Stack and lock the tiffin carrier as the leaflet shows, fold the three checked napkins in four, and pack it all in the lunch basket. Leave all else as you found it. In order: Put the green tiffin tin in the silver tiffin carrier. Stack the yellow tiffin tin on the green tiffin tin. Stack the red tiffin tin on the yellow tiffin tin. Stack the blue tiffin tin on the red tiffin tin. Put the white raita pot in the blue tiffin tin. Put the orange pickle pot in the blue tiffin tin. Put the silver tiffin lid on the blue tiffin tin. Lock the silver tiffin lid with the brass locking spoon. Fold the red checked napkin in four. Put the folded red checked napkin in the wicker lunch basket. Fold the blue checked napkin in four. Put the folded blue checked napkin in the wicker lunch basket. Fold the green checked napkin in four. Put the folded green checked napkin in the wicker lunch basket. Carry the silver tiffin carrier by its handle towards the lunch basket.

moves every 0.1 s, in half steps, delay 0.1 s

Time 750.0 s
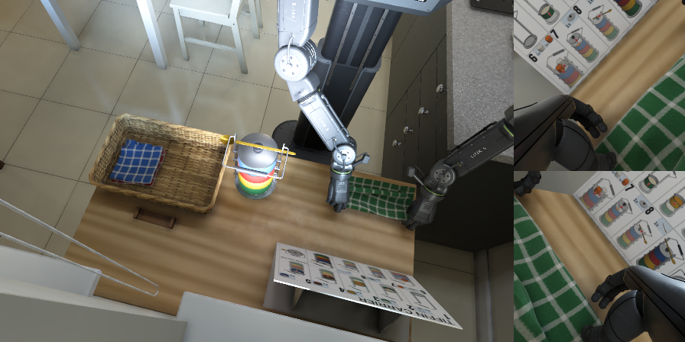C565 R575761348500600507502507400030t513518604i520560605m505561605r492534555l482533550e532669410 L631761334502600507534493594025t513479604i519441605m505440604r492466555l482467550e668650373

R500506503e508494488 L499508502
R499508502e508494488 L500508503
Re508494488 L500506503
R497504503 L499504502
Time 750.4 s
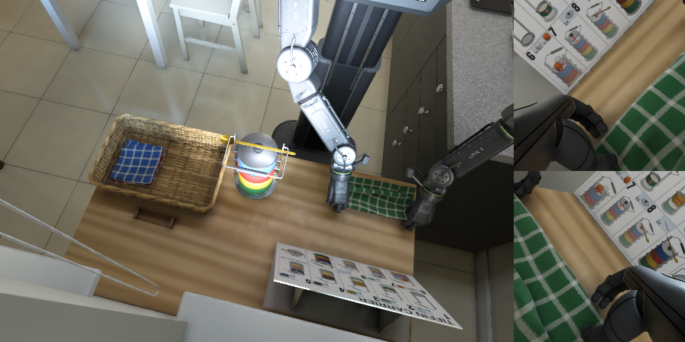C565 R575762348500600507502507400030t513518604i520560605m505561605r492534555l482533550e533668409 L631762334502600507534493594028t513481605i519440606m505440605r492466556l482467550e667651374

R497502503
hold
hold
Rt500502500i500498500m500498500 Lt500498500i500502500m500502500
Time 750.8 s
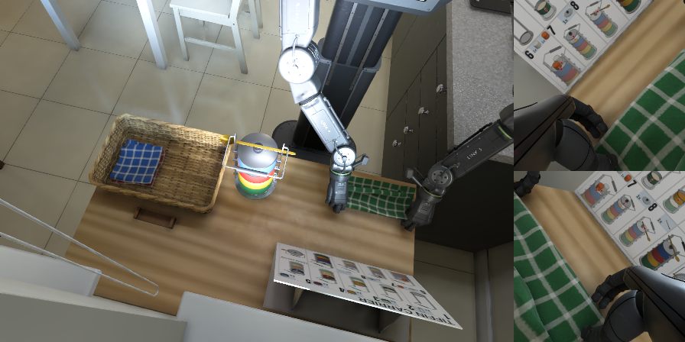C565 R575763348500600507502507400030t513518604i520560605m505561605r492534555l482533550e533668408 L631763334502600507534493594028t513481605i519440606m505440605r492466556l482467551e666652374

Rt500505500
Rt500502500
Rt500503500i500499500m500499500
R499500502t501507498i499496499m500496499r500500498l500500499 L497500503t500498500i500502500m500502500
Rt501510498i499495499m500495499l500500498 Lt500495499i500504499r500500499l501500499
Rt501509498i499495499r500500497 Lt500498500i500501500r500501500
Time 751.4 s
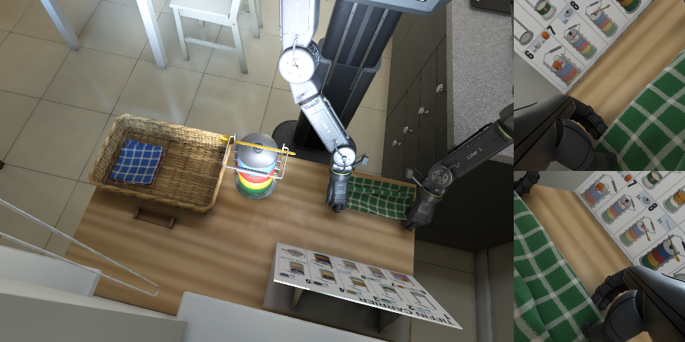C565 R575763348500600507502507400019t513525604i520556605m505557604r492534554l482533549e534668408 L631763334502600507534493594023t513479605i519443606m505443605r492466556l482467550e666652374

Rm500497500l501500498
Rt500504499i500497500m500497500r500500498l501500498 Lt500499500i500501500m500502500
Rr500500498 Lt500496499i500503499
R500500503t500503500i500497500m500498500r500500498l500500498 Lt500492498i500505499m500504499r500500498l500500498
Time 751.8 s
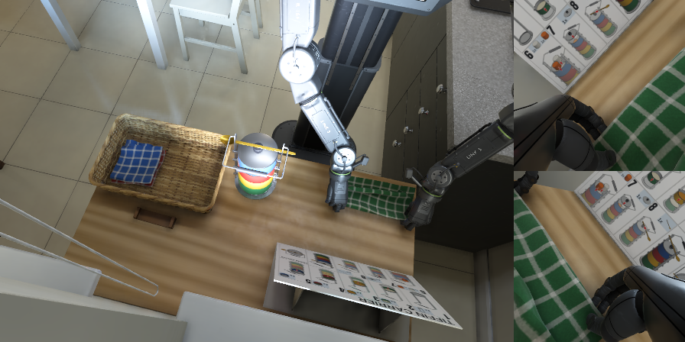C565 R575763348500600507502507400008t514532602i519552604m505553604r492534552l483533547e534668408 L631763334502600507534493594020t513477605i519444606m505444605r492467556l483467550e666652374

Rm500498500r500500498l500500498 L499500502t500499500i500501500m500501500r500499500l500500501
Rt500502500i500498500r500500498 Lt500498500i500501500m500501500r500499500l500500501
R499500502t500502499i500498499m500497499r500501498l500500498 Lt501495499i500503499m500503499r500499498l500500499
Rt499500500i500499500m500499500l500501499 Lt501492498i500504499m500505499
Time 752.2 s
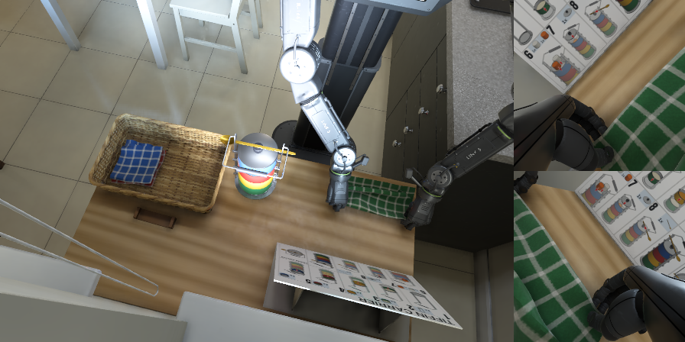C565 R575763348500600507502507400003t514535602i519550604m505550604r492533550l482533545e534668408 L631763334502600507534493594013t513473604i519447605m505447605r492466555l482467550e666652374

Rt499498501 Li500504499m500504499
Rt499496502i500501501m500502501r499501500 Lt500496499m500503499r500500498l501500498
Rr500501502l500500501 Lt500499500r500500498
Rt500497501l500500502 Lt499501501i500500501m500500501r500500498l500500498
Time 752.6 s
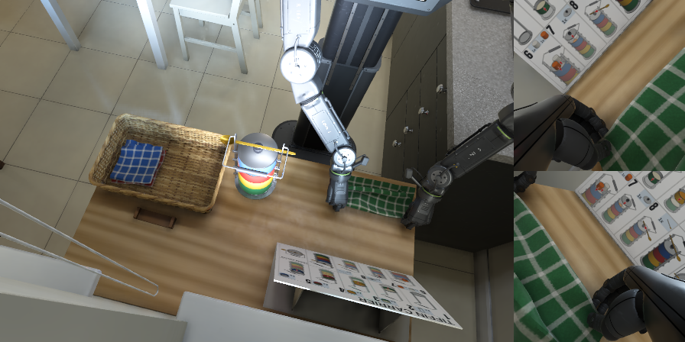C565 R575764348500600507502507400004t513533603i519549604m505550604r492535548l482534544e534668408 L631764334502600507534493594001t514465602i520452604m505452604r492466552l483467547e666652374

Rr500500503l500499503 Lt499503501i500499501m500499501r500500498l500500498
Lr500499499l500499499
Rr500499502l500500502 Ll500499500
Rt500499500r500499502 Lt500502501r499500501l500500501
Rt500501500m500499500 Lt500500501i500501500m500501500r499500502l500500502
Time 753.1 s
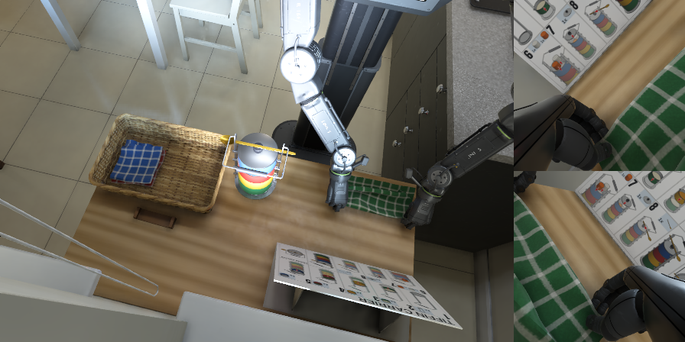C565 R575764348500600507502507400007t513531604i519549605m505551605r492534552l482533547e534668408 L631764334502600507534493594004t513468603i520451605m505451604r492465550l482466546e666652374

Rt500505498i500498499m500497499r499500500 Lt500497500i500502500m500502500r500500501l500500501
Rt501508497i500496499m500496498r500500498l500500498 Lt501495498i500503499m500503499r500500499l500500499
Rm500497499 Lt501493498i499504499m500504499r500500498
Rr500500498l501501498 Lt501494498i499504499r500500498l500499498
Rr500500498l501501498 Lr500500498
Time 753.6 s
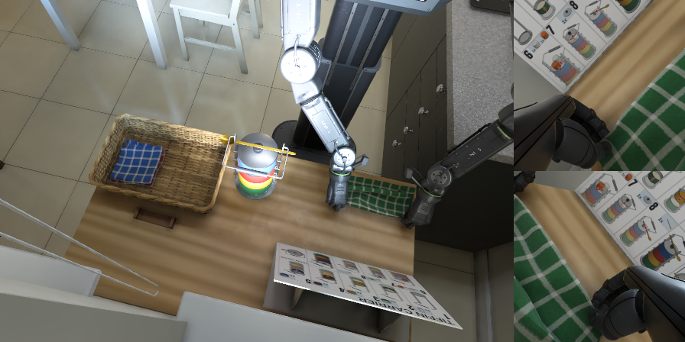C565 R575764348500600507502507400000t513536602i519547604m505547603r492534551l482534546e534668408 L631764334502600507534493594000t513466603i519453605m505453604r492466550l482466546e666652374

Rr500500498 Lt501493498m500503499r500499498l500499498
Rm500499500r500500498l500500498
Rr500501498 Li500504499r500499499
Lm499504499r500499499
Rt500503499r500501499l500501499 Ll500500499
Rr500501499 Lt501492497
Li499505498m500504498
hold
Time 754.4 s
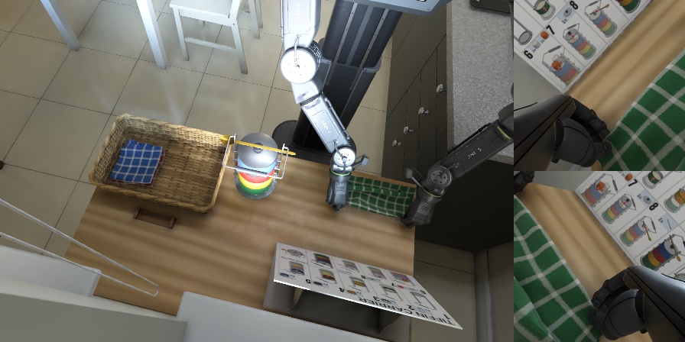C565 R575764348500600507502507400000t513536602i519547604m505547604r492536547l482535543e534668408 L631764334502600507534493594000t513466604i520454605m505454605r492464547l481465543e666652374

R499496502 L500498503
R499490504499500502500 L500490503497500500500
R500482506496500502500 L500480506496500502500
R501476508494500500500 L499474507494500500500
R501472508493500499500 L498472509493500502500
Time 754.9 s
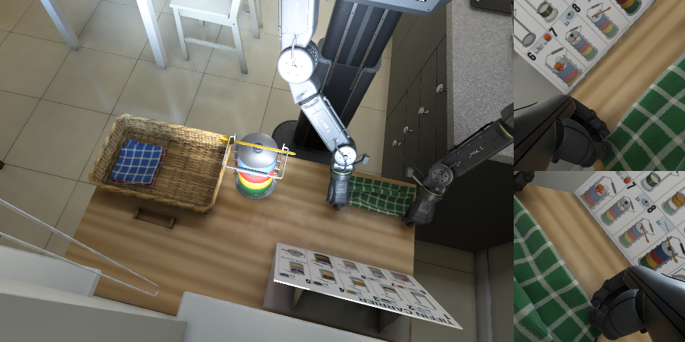C565 R576762348500600506502506400000t513536602i519547604m505547604r492536547l482535543e533668408 L631762334502600505534494594000t513466604i520454605m505454605r492464547l481465543e667652375

R501472508 L498472509
R499474507496500499500 L499474507495500503500
R500482506496500499500 L499482504
hold
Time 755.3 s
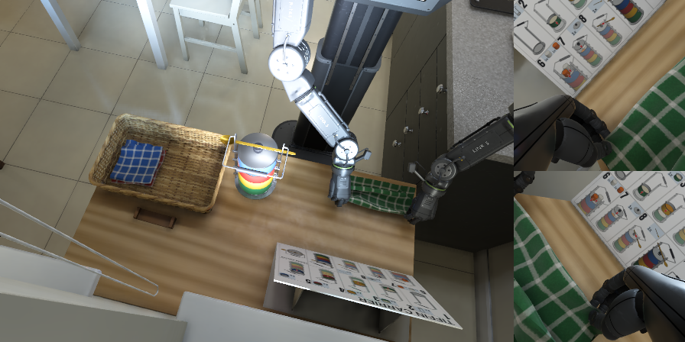C565 R576757349500600503502503400000t513536602i519547604m505547604r492536547l482535543e527669410 L631757335501600502534498594000t513466604i520454605m505454605r492464547l481465543e671649375

hold
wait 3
L499498504
hold
hold
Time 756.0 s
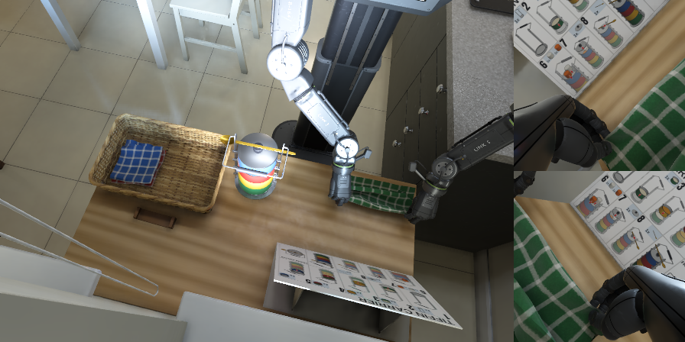C565 R576757349500600502502502400000t513536602i519547604m505547604r492536547l482535543e526669411 L631757335500600501534498594000t513466604i520454605m505454605r492464547l481465543e672649376

hold
hold
hold
hold
hold
hold
hold
hold
hold
hold
hold
hold
hold
hold
hold
hold
hold
hold
hold
hold
Li499504499
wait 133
R499492504e490498494 L499492507
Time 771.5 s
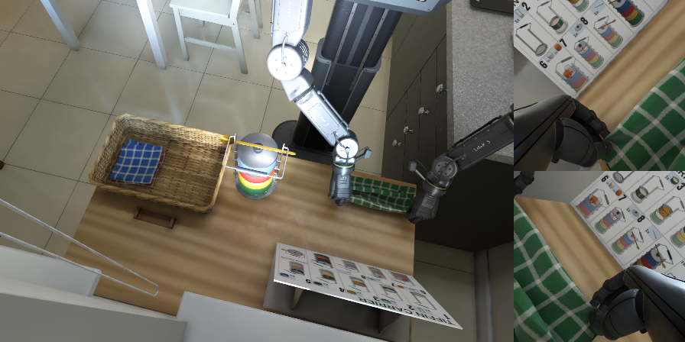C565 R576757349500600502502502400000t513536602i519547604m505547604r492536547l482535543e526669411 L631757335500600501534498594000t514466604i520454605m505455604r492464547l481465543e672649376

R499482507499498502500 L499482510498502499500
R500472513497498500500 L498472514497502500500
R501464517497496500500 L499464517497504500500
R500460521496496499500 L498458521496504502500
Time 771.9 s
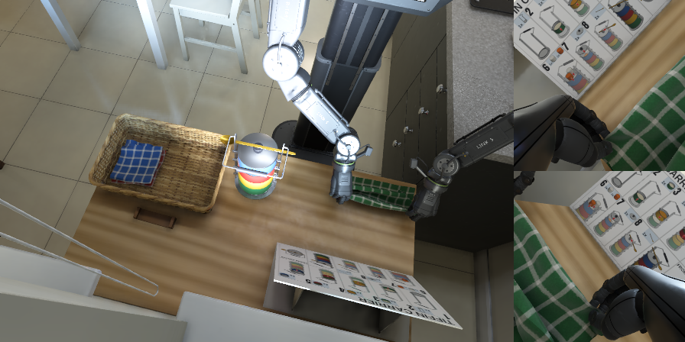C565 R576754350500600501503501400000t513536602i519547604m505547604r492536547l482535543e524669411 L631754337501600501534499594000t514466604i520454605m505455604r492464547l481465543e675647376

R502458520 L500458521496504502500
R501464517497498500500 L500464518e523476501
R500472513497498500500 L498472514499502502500e517480499
R500478513497496500500 L498478514499502502500e514484499
